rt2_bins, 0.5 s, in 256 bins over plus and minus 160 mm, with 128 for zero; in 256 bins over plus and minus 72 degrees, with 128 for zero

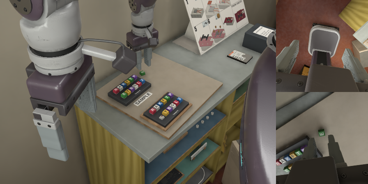R 458 -467 61, 0 0 -100, -67 -74 0, 27. L 404 86 328, 0 0 -100, 0 -100 0, 94. Camera 203 377 686, 24 -72 -65, -96 -30 -2

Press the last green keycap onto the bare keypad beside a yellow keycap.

0 128 129 104 128 128 128 182 128 128 128 128 128 128 0
